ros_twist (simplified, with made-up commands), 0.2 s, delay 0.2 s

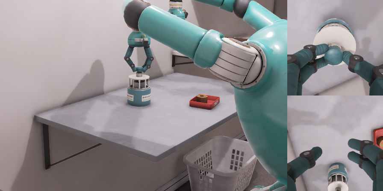R 593 -216 954, 1 0 -100, -100 1 -1, 41, tips 0 -30 145, 12 28 147, -12 28 147. L 597 18 878, 0 -1 -100, 57 82 -1, 19, tips 0 18 144, 12 -18 146, -12 -17 145. Base. Camera -360 1195 1206, 60 -75 -28, -78 -62 2

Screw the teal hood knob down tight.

right_twist: {linear: {x: 0.000, y: 0.000, z: 0.000}, angular: {x: 0.00, y: 0.00, z: 0.00}}
right_gripper: {position: 0.041}
right_thumb: {thumb_x: 0.000, thumb_y: 0.000, thumb_z: 0.000}
right_index: {index_x: 0.000, index_y: 0.000, index_z: 0.000}
right_middle: {middle_x: 0.000, middle_y: 0.000, middle_z: 0.000}
left_twist: {linear: {x: 0.003, y: -0.004, z: -0.001}, angular: {x: -0.03, y: 0.01, z: -2.10}}
left_gripper: {position: 0.003}
left_thumb: {thumb_x: 0.000, thumb_y: -0.005, thumb_z: -0.005}
left_index: {index_x: 0.000, index_y: 0.005, index_z: 0.000}
left_middle: {middle_x: 0.000, middle_y: 0.002, middle_z: -0.005}
cmd_vel: {linear: {x: 0.000, y: 0.000}, angular: {z: 0.00}}
